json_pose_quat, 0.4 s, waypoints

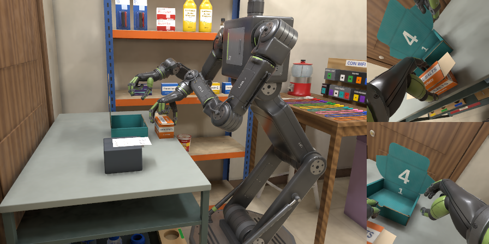R 474 -183 148, 39 32 -86, 91 1 41, 33, tips 15 23 124, 23 70 125, 6 71 125, -10 40 67, -21 39 60. L 381 -51 56, 16 21 -96, -99 -2 -17, 80, tips 14 1 124, 24 -94 126, 6 -94 125, -10 -41 66, -21 -39 60. Base. Camera 593 1127 372, -24 -94 -26, -97 24 2
{"right": {"position": [0.474, -0.183, 0.148], "rotation": [0.035, 0.653, 0.710, 0.260], "gripper": 0.033, "thumb": [0.015, 0.023, 0.124], "index": [0.023, 0.070, 0.125], "middle": [0.006, 0.071, 0.125], "ring": [-0.010, 0.040, 0.067], "little": [-0.021, 0.039, 0.060]}, "left": {"position": [0.381, -0.051, 0.056], "rotation": [0.134, -0.713, 0.688, 0.016], "gripper": 0.080, "thumb": [0.014, 0.001, 0.124], "index": [0.024, -0.094, 0.126], "middle": [0.006, -0.094, 0.125], "ring": [-0.010, -0.041, 0.066], "little": [-0.021, -0.039, 0.060]}, "base": [0.000, 0.000, 0.000]}

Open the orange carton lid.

{"right": {"rotation": [0.035, 0.653, 0.711, 0.259]}, "left": {"position": [0.380, -0.045, 0.116], "rotation": [0.117, -0.702, 0.703, 0.008], "index": [0.024, -0.095, 0.125], "ring": [-0.010, -0.041, 0.065]}}
